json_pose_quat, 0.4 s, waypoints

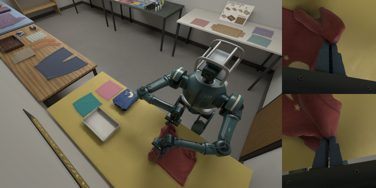R 330 -69 117, 8 -13 -99, 10 -99 14, 5. L 557 -44 114, 20 -29 -94, 9 -94 31, 3. Base. Camera 830 83 1125, -46 -41 -78, -65 76 -2
{"right": {"position": [0.330, -0.069, 0.117], "rotation": [0.067, 0.996, 0.052, 0.039], "gripper": 0.005}, "left": {"position": [0.557, -0.044, 0.114], "rotation": [0.154, 0.982, 0.061, 0.091], "gripper": 0.003}, "base": [0.000, 0.000, 0.000]}

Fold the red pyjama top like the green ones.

{"right": {"position": [0.331, -0.107, 0.080], "rotation": [0.113, 0.992, 0.049, 0.020], "gripper": 0.007}, "left": {"position": [0.558, -0.082, 0.077], "rotation": [0.190, 0.977, 0.059, 0.072], "gripper": 0.000}}
